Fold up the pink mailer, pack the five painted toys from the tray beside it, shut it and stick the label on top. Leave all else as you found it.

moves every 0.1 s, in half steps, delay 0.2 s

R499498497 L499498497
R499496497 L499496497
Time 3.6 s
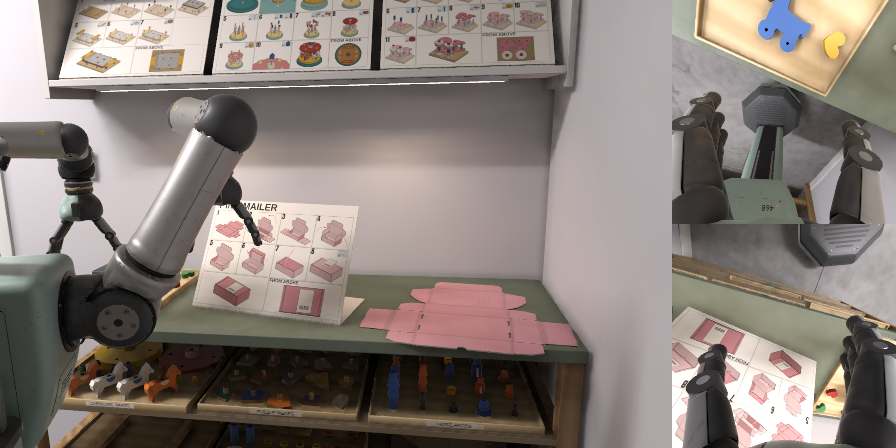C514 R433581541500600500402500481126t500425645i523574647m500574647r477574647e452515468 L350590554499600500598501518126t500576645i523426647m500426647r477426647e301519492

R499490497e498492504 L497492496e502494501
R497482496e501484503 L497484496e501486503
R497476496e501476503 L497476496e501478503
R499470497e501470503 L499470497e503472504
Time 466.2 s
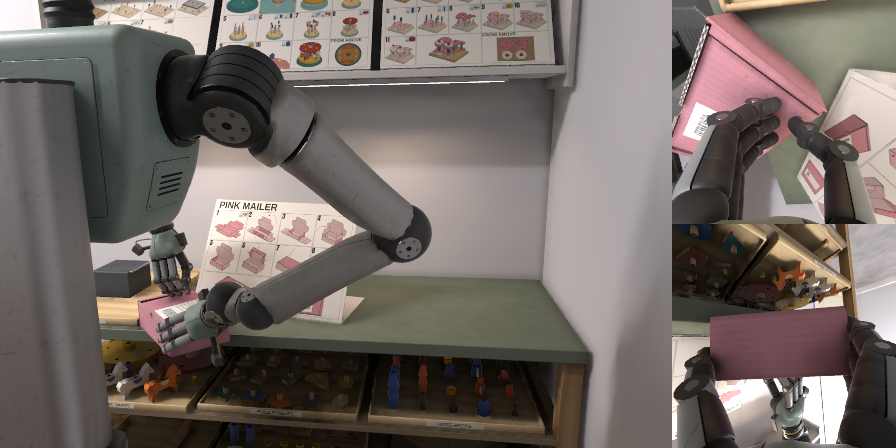C514 R419626522454553571416500445126t500416640i523568647m500570646r477569646e523560466 L402614563524597496532495595007t500513645i523488645m500488646r477488646e325501547

R498500502t500510506i500494502m500498501r500492502
Rt500509505m500498501 Li500491505
Rt500510505i500494501m500498501r500492502
Rt500509505r500493502 Li500490505
Rt500510505r500492502
R500500502 Li500490505
R505498505500492500500
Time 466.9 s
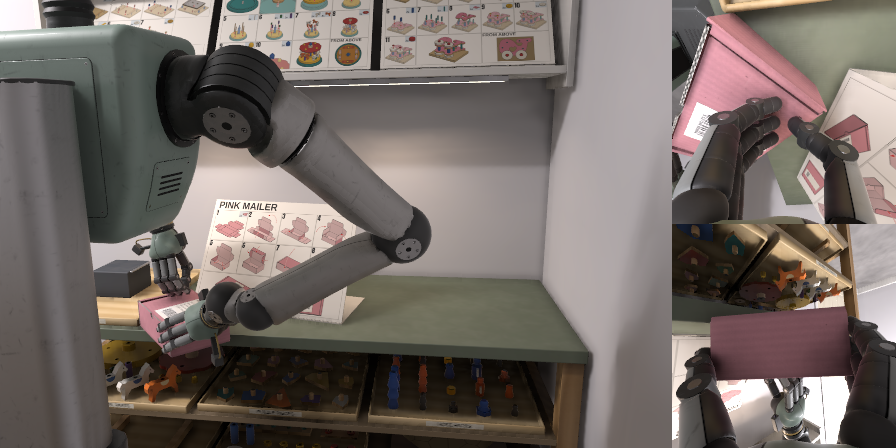C514 R419626522454553571416500445126t500414639i523569646m500571646r477569645e523560466 L402614563524597496532496595007t500513645i523489646m500488646r477488646e325501548

R514498511500486500500i500493502 L501510496
R523498516500478500500t500510505 Li500489505
R531498520500472500500r500492502 L499510496
R535498523500470500500
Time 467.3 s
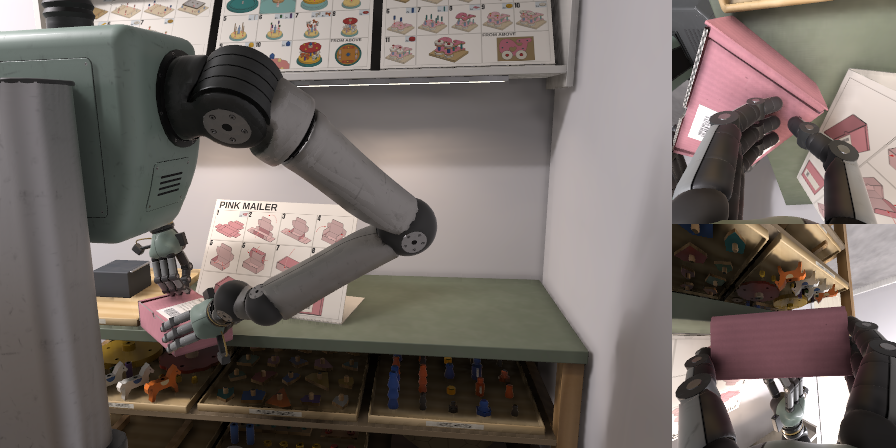C514 R422626524448553567421501439126t500414639i523568646m500571646r477569646e528555467 L402614563524597496532496595007t500513645i523489646m500488646r477488646e325501548

R533498522500470500500r500492502 Li500488505
R532500524498470500500
R532500526498468500500
R529500528500470500500i500493502 Li500488504
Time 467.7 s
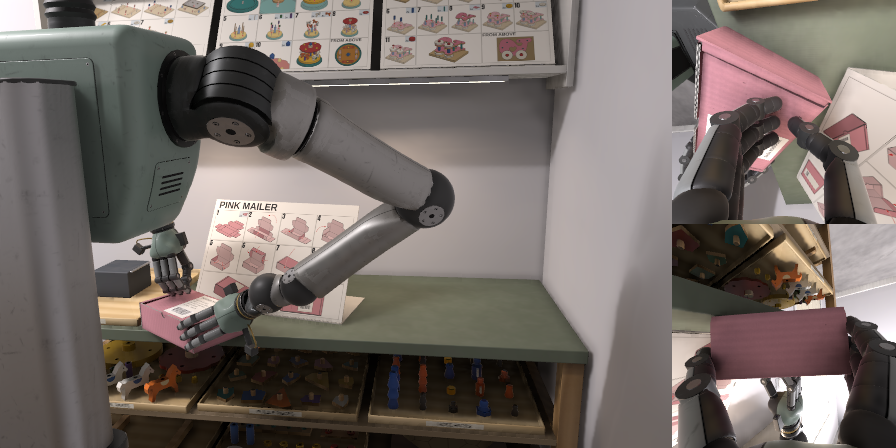C514 R429626530435553555435500424126t500415639i523568646m500570646r477569646e534544469 L402614563524597496532495595007t500513645i523489647m500488646r477488646e325501547

R527500529500470498500e502462531 L497512495
R526498533498470498500e495466538
R524498535498472500500t500508504i500494501r500493501e491474537
R514498523500482500500t500507504i500495501r500494501
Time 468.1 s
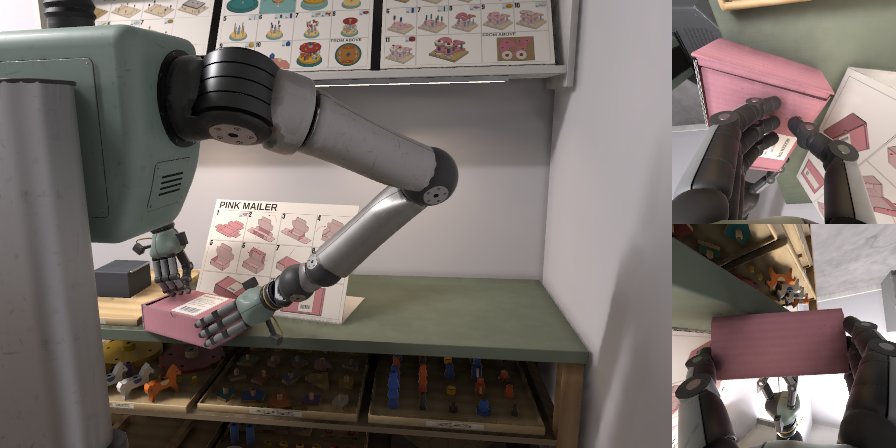C514 R435626536425553540453500412126t500415640i523568646m500570646r477568646e535536475 L402613563524597496532495595007t500513645i523488647m500488646r477488646e325501547

Ri500496501r500495501
Li500490503
R498498498500498500500t500507504i500497501
hold
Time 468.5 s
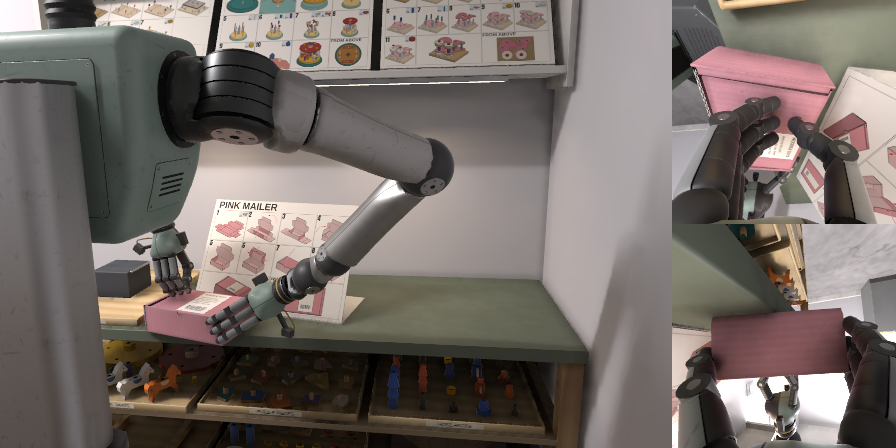C514 R437626539422553534460500409126t500415640i523569646m500570646r477568645e534534478 L402614563525597496532495595007t500513645i523488647m500488646r477488646e325501547

Rr500496501 L497508495
L497492493
R498500500 L502474490502500500500
R501498506500496500500 L523472476503502507500i500497501
R503498515500494500500 L542484461503502515500i500507498
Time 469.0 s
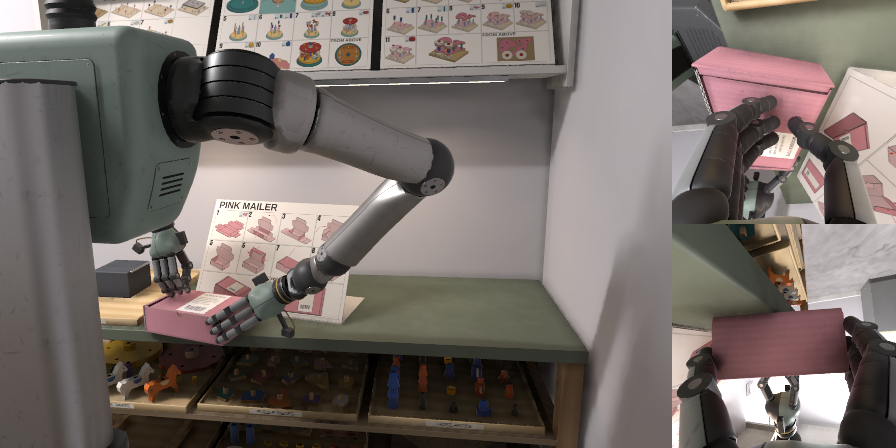C514 R437626539422553534460500408126t500415640i523569646m500570646r477569645e534534478 L402611563524597497532495594007t500513645i523479650m500488646r477488646e324500547

R508498522500492500500t500506503 L553496455502502521500i500509497
R511498528500492500500 L555500455502502521500
R509498526500494500500 L553502455502502521500e604492509
R505498519500496500500 L547500456503502519500e601496502
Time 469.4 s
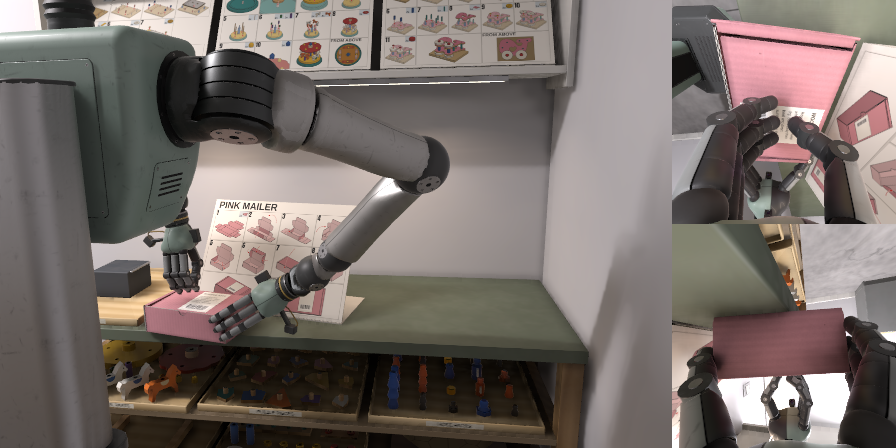C514 R438626544421553530465500406126t500415640i523569646m500570646r477569645e533533481 L413610554511599498534498594007t500513645i523486647m500488646r477488646e341498550

R503498515500496500500t500506503r500494502 L528498471502500513500e567498498
R502500513 L509500485501500504500
R499500508
Ri500496501
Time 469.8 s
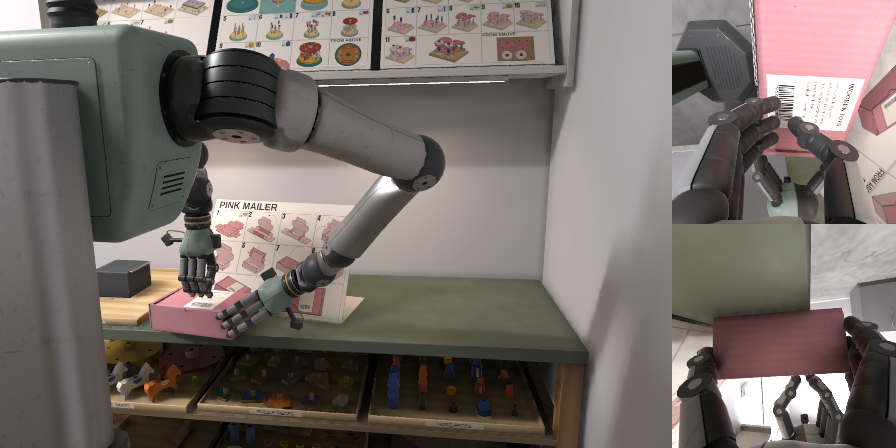C514 R440626548419553527468500405126t500416640i523569646m500570646r477569645e531533483 L419610548502600500535500594007t500513645i523487647m500488646r477488646e356497550

hold
hold
hold
hold
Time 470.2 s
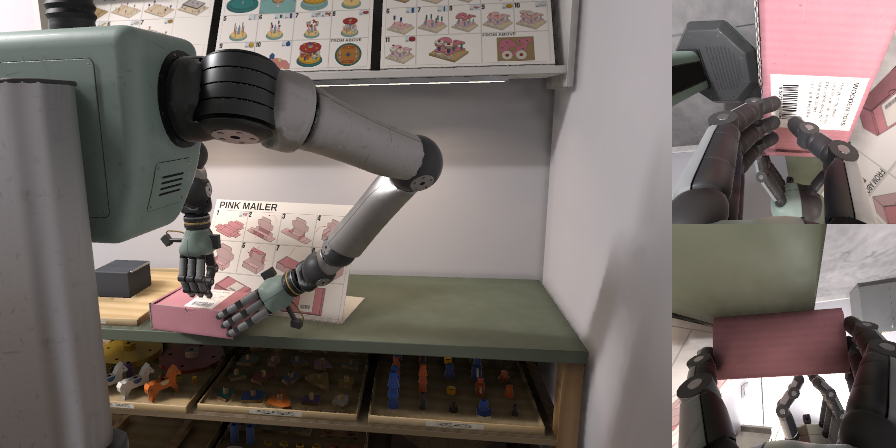C514 R440626548420553527468500405126t500416640i523569646m500570646r477569645e531533484 L419610548502600499535500594007t500513645i523487647m500488646r477488646e355497550

Rr500495501 L498498500
L498498502
hold
hold
hold
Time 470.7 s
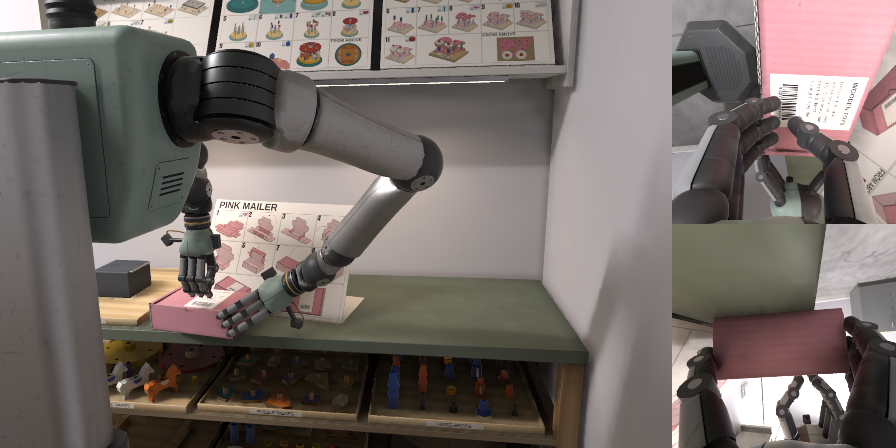C514 R440626548420553527468500405126t500416640i523569646m500570646r477569645e531533484 L419610548502600499535500594007t500513645i523487647m500488646r477488646e355497550

L492514497500498500500
Ri500497501 L487528494
L487530494
L494520497
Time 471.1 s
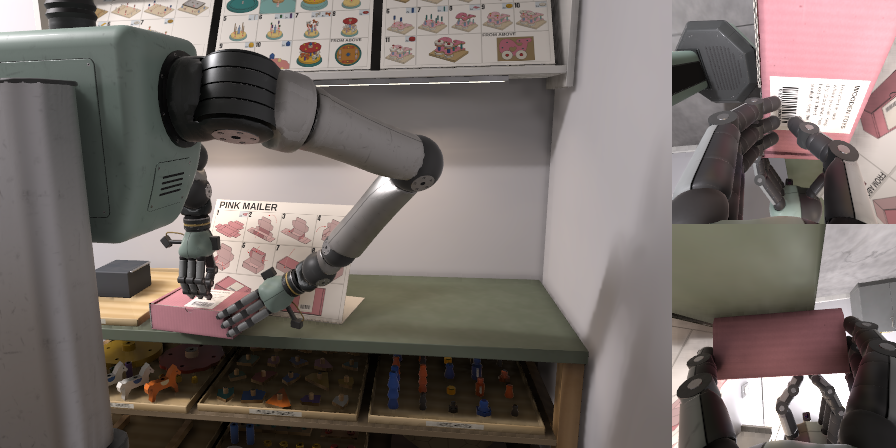C514 R440626548420553527468500405126t500416640i523569646m500570646r477569645e531533484 L418614548502600499534500594007t500513645i523487647m500488646r477488646e355499551

L498508500
L498502498
hold
hold
L502504509i500501499
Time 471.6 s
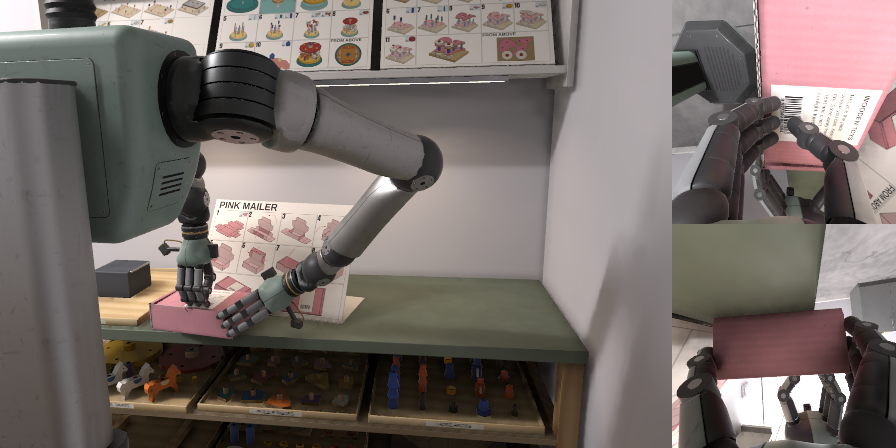C514 R440626548420553527468500405126t500416640i523569646m500570646r477569645e531533484 L417615548502600500534500594007t500513644i523488647m500488646r477488646e355500551

L507504520t500501501
L509504530t500503501
L510502534t500504502
L510502534t500506502
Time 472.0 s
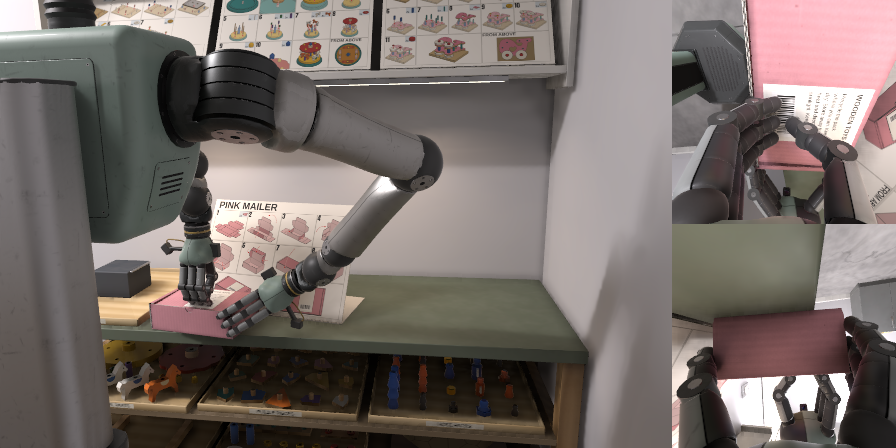C514 R440626548420553527468500405126t500416640i523569646m500570646r477569645e531533484 L419616551502600499534500594004t500510643i523488646m500488646r477488646e356501551

L510502532t500506503i500500501
L510502532t500507503
L508504532t500508503
L504504521t500509503
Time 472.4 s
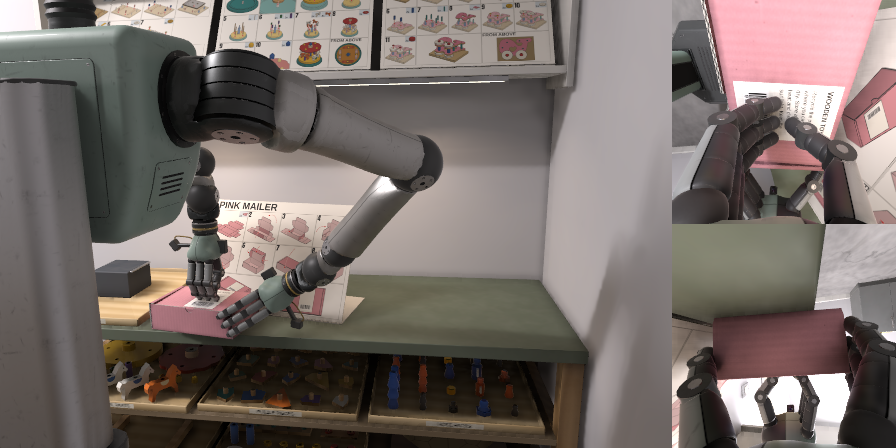C514 R440626548420553527468500405126t500416640i523569646m500570646r477569645e531533484 L422615559502600499534500594004t500510643i523488647m500488646r477488646e359501550

Lt500510504
Lt500510504
Lt500511504
L498502502
L491492494t500512504
L483482483t500511504
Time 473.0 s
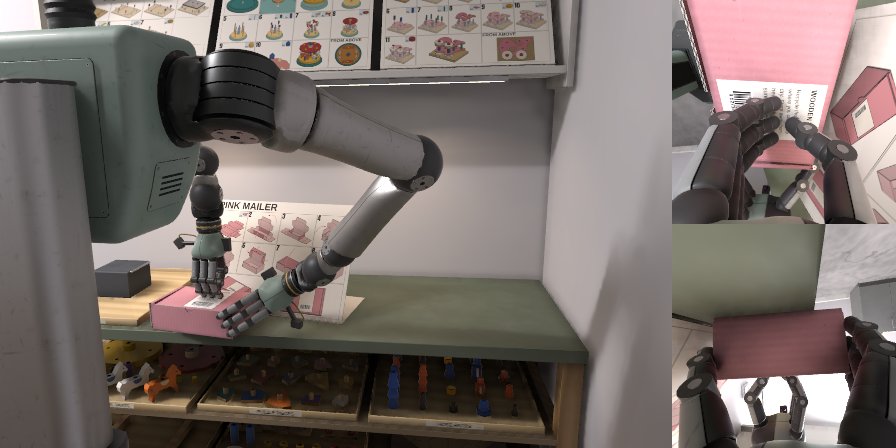C514 R440626548420553527468500405126t500416640i523569646m500570646r477569645e531533484 L422615561502600499534500594006t500512644i523488647m500488646r477488646e360501550

L472486462t500505501
L467494447t500496499e473490501
L471504450t500493498
L477510461
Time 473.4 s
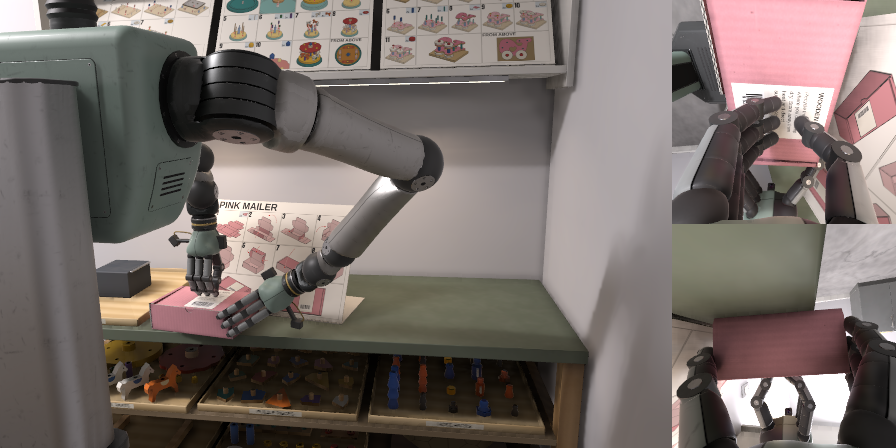C514 R440626548420553527468500405126t500416640i523569646m500570646r477569645e531533484 L418613556502600499534500594015t500521647i523488647m500488646r477488646e354499551

R498498500 L487514479
L497514495
L503508515
L509506528
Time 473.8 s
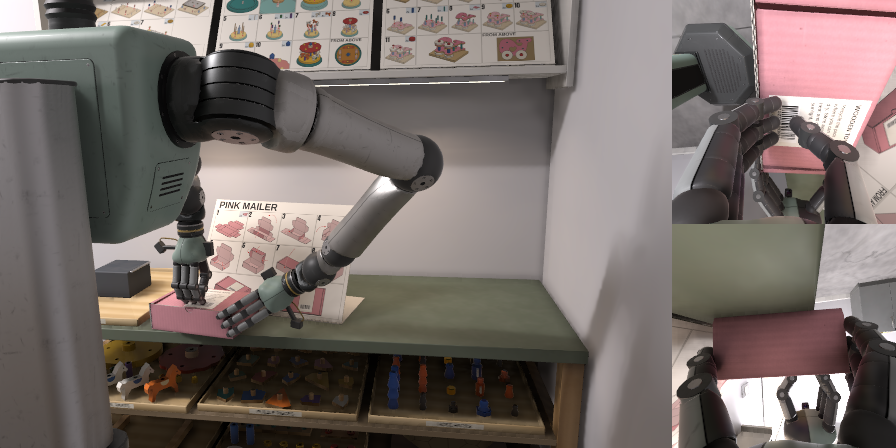C514 R440626548420553527468500405126t500416640i523569646m500570646r477569645e531533484 L415615550502600500534500594008t500514645i523488647m500488646r477488646e352500551

L513504539t500502501
R498500500500498500500 L513504541t500503501
L513504541
L513504541t500504501
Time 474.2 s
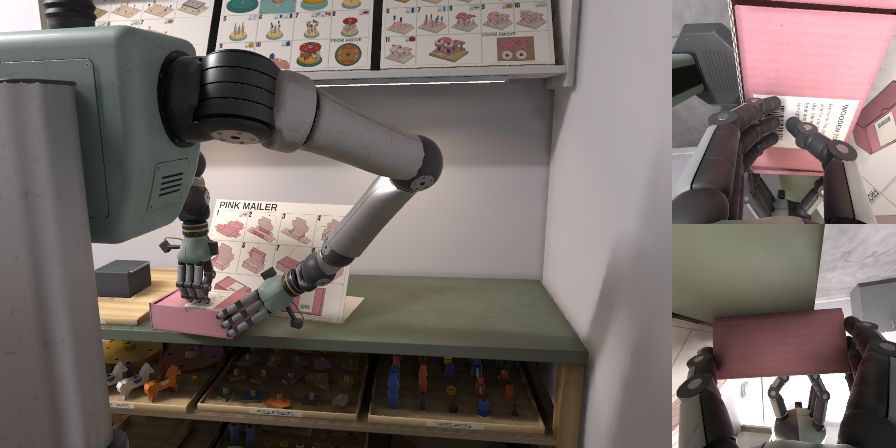C514 R440626548420553527468500405126t500416640i523569646m500570646r477569645e531533484 L417615555502600499534500594005t500511644i523488647m500488646r477488646e355501551

L511504541t500506502
L511502539t500507503
L508504524t500507503
L501506508t500506502
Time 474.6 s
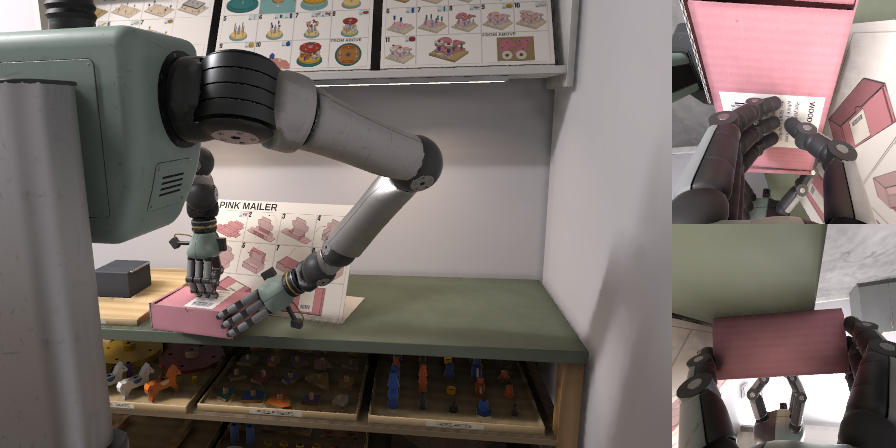C514 R440626548420553527468500405126t500416640i523569646m500570646r477569645e531533484 L420615565502600499534500594006t500512644i523487647m500488646r477488646e359501550

hold
hold
L492480501t500511502i500498499m500496500r500496500
L480456498500500498500t500516502i500494499m500493500r500493500e471466501
L451442491499500494500t500512500i500490499m500490500r500490500e433456500
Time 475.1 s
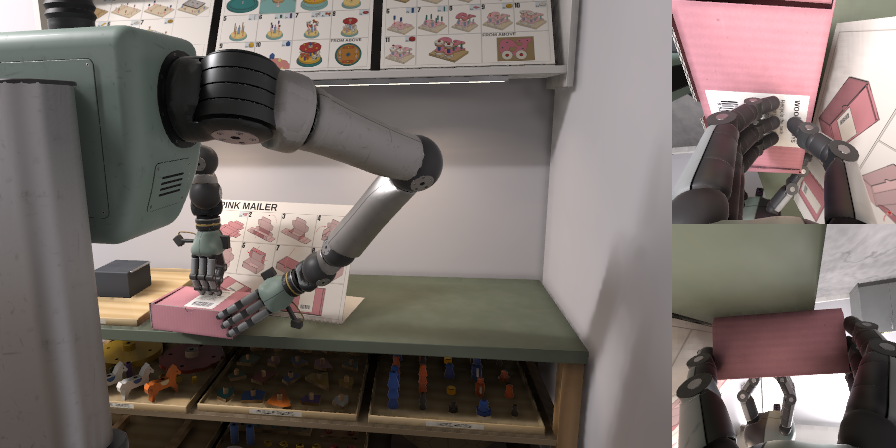C514 R440626548420553527468500405126t500416640i523569646m500570646r477569645e531533484 L420614566501600499534500594008t500514645i523487647m500488646r477488646e358500550

L418440481497500493500t500508499i500488500m500488500r500489500e399456496
R496498497 L402442478497500493500t500507499i500488500m500488500r500488500e388458488
L403446476497500493500t500508499i500489500m500488500r500488500e392460478
L408452467497498495500i500492500r500492500e393470472
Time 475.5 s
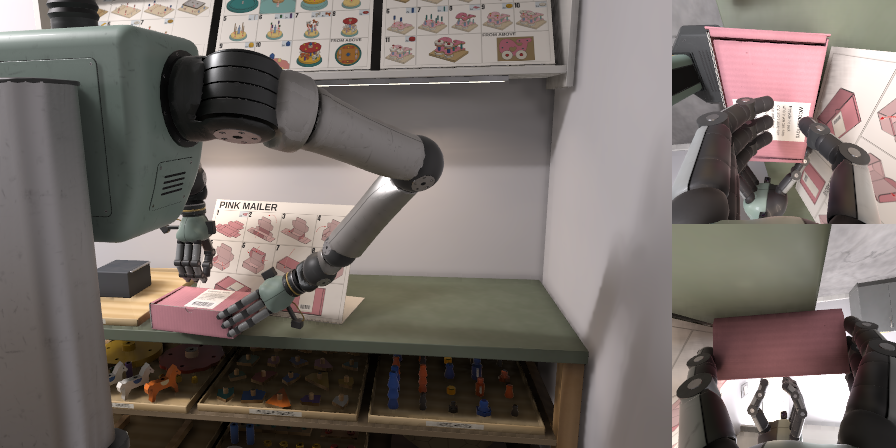C514 R440626548420553527468500405126t500416640i523569646m500570646r477569645e531533484 L408603564505600499534500594033t500527645i523476646m500477646r477477646e338490549

L413458456498496498500e398482467
L419470441498492500500e413484464
L422478427498490502500t500501500
L423480419500488502500
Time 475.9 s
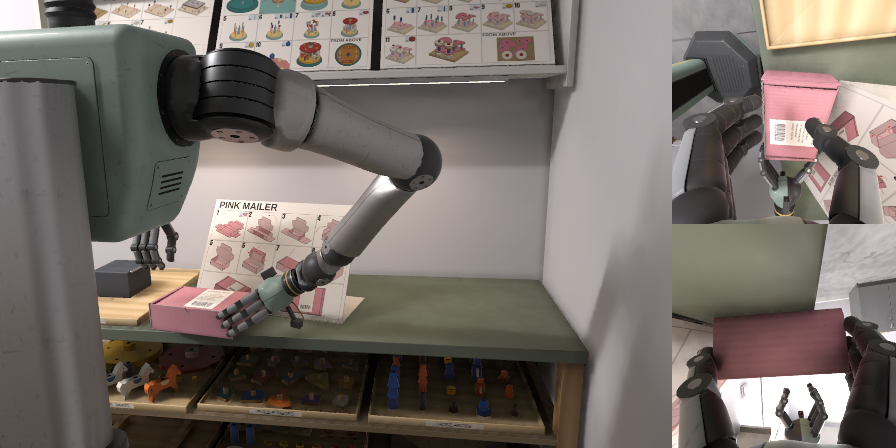C514 R439626548420553527468500405126t500416640i523569646m500570646r477569645e531533484 L388593556509600498532499595049t500534645i523467646m500467646r477468646e315485542

L430482424500490502500e420520459
L458490454500494502500e454522475
Le489508494
L500500500
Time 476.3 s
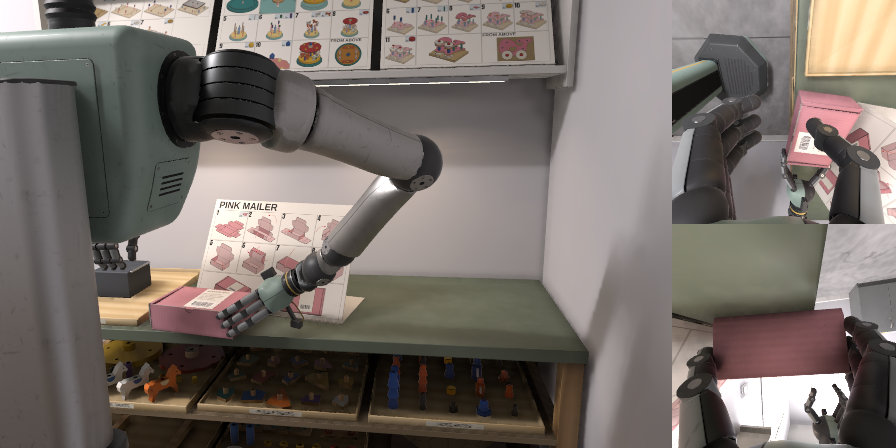C514 R439626548420553527468500405126t500416640i523569646m500570646r477569645e531533484 L371589540508600499524499597050t500534645i523467646m500467646r477467646e299487533

hold
Rt500504502m500499500r500496501
Rt500501500i500499500r500499500 L501498496
Rt500499500i500501500m500501500r500501500
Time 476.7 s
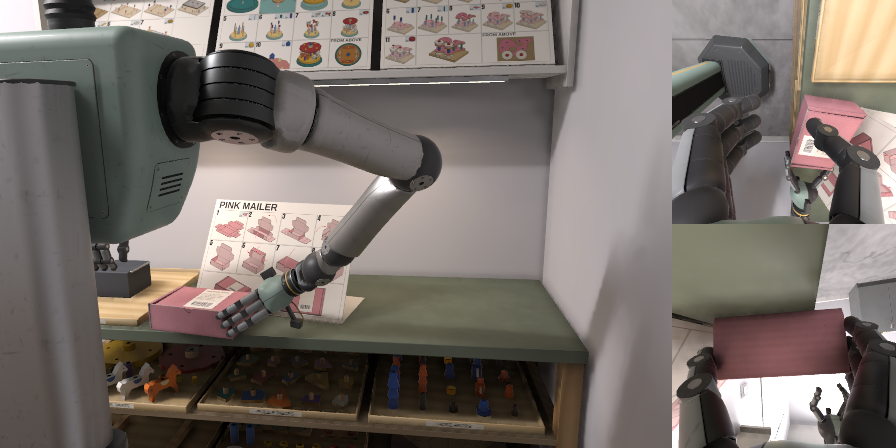C514 R439626548419553527469500405126t500416640i523569646m500570646r477569645e531533484 L372589540508600499524500597050t500534645i523467646m500467646r477467646e299487533

hold
Rt500499500i500501500m500501500r500501500
Ri500501500m500501500r500501500
Rt500498498i500503500m500503500r500503500
Rt500497497i500508498m500507498r500507500
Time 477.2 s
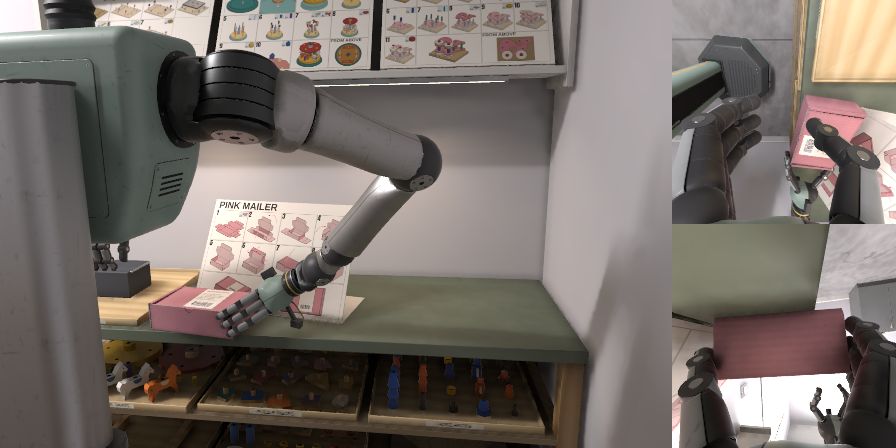C514 R439626548420553527468500405126t500413639i523571646m500572646r477572645e531533484 L372589540507600499524500597050t500534645i523467646m500467646r477467646e299487533

Ri500510496m500509496r500511497
Rt500496496i500511494m500511494r500511494
Rt500495496i500510493m500510493r500510493
Rt500497498i500507495m500507495r500506495
Rt500499500
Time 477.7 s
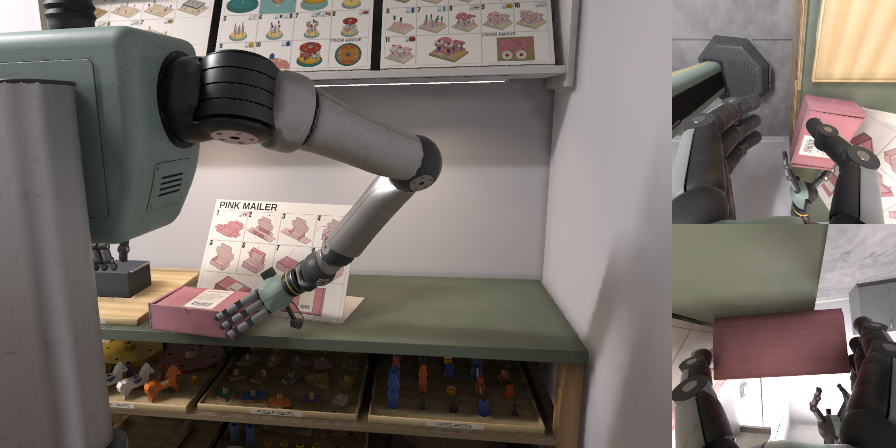C514 R439626548420553527468500405126t500410635i523584640m500584640r477584640e531533484 L372589540507600499524500597050t500534645i523467646m500467646r477467646e299487533

Rt500502501i500502499
Rt500502502r500501500
Rt500502501
R503498496
R516494489
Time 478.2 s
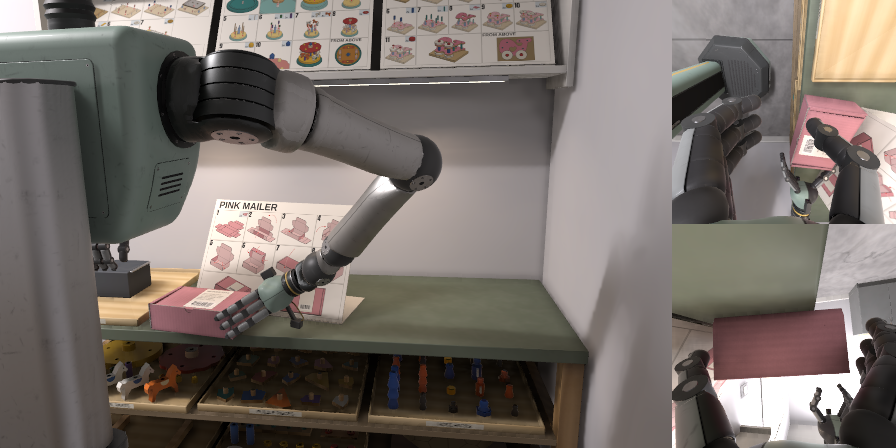C514 R439626548420553527468500405126t500410636i523588637m500588638r477588637e531533484 L372589540507600499524500597050t500534645i523467646m500467646r477467646e299487533

R534486482
R543478475
R546470470
R551458467
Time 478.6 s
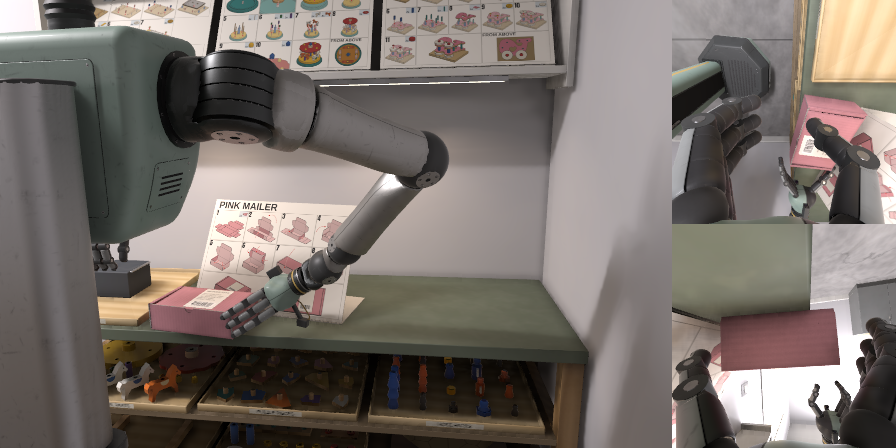C514 R447623544420553527468500405126t500411636i523588638m500588638r477588638e535530479 L372589540507600499524500597050t500534645i523467646m500467646r477467646e299487533

R551448465498500498500e534452457
R538442458493500482500e532438459
R525438454488502465500e528436460
R520434449484502456500e520436471
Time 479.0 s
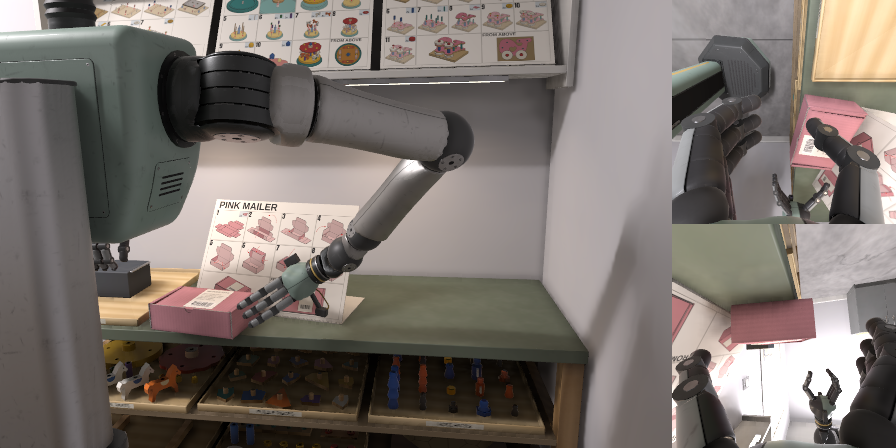C514 R456614537423558526468500405126t500411636i523588638m500588638r477588638e543519469 L372589540507600499524500597050t500534645i523467646m500467646r477467646e299487533

R516434446482500452500
R516434448483500450500
R515442452482502454500
R510464469489502472500
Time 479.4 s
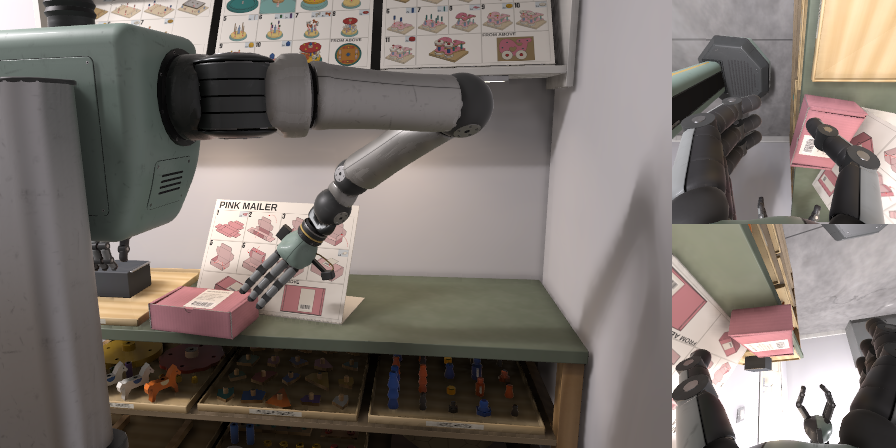C514 R461598525451585518466500406126t500411636i523588638m500588638r477588638e546505464 L372589540507600499524500597050t500534645i523467646m500467646r477467646e299487533

R504486489496500487500
hold
hold
hold
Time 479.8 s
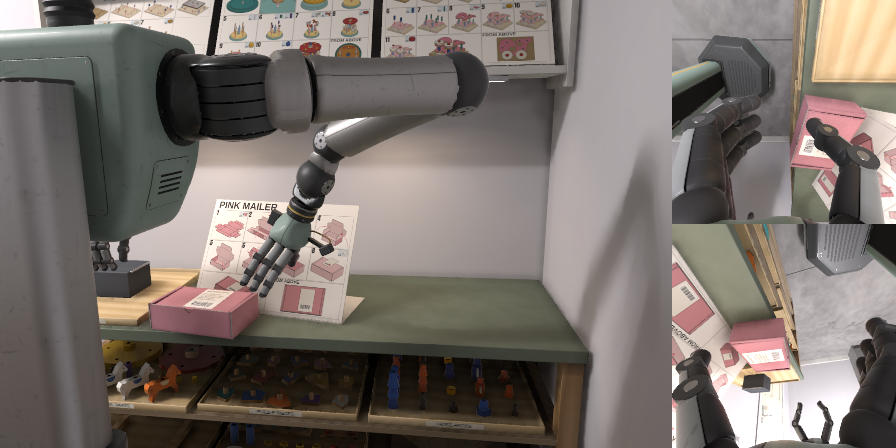C514 R462595522459590515466500406126t500411636i523588638m500588638r477588638e545500467 L372589540507600498524500597050t500534645i523467646m500467646r477467646e299487533

hold
R498498498
hold
hold
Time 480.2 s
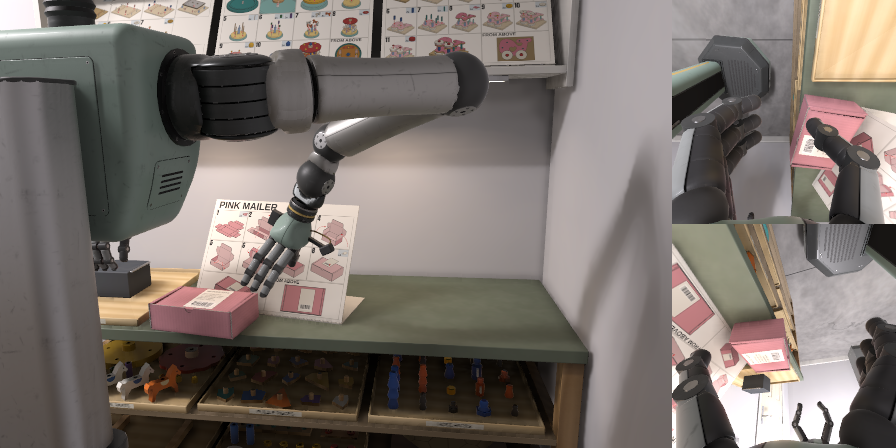C514 R462595522459590515466500406126t500411636i523588638m500588638r477588638e545500467 L372589540507600499524500597050t500534645i523467646m500467646r477467646e299487533

hold
hold
hold
hold
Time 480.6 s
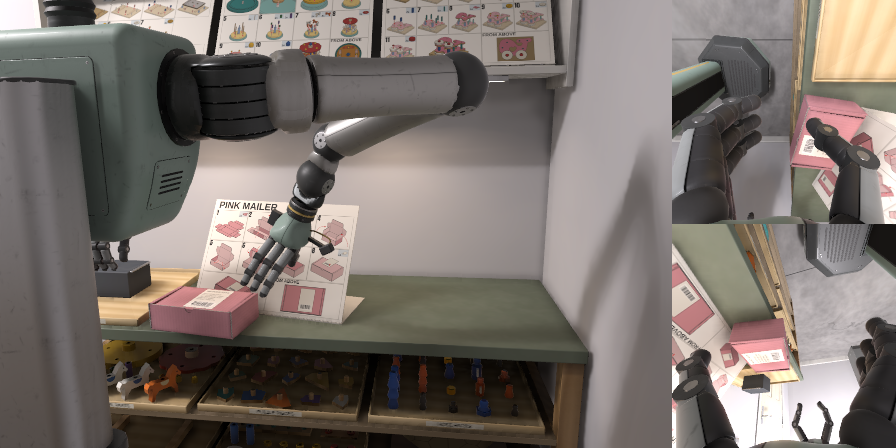C514 R462595522459590515466500406126t500411636i523588638m500588638r477588638e545500467 L372589540507600499524500597050t500534645i523467646m500467646r477467646e299487533

done
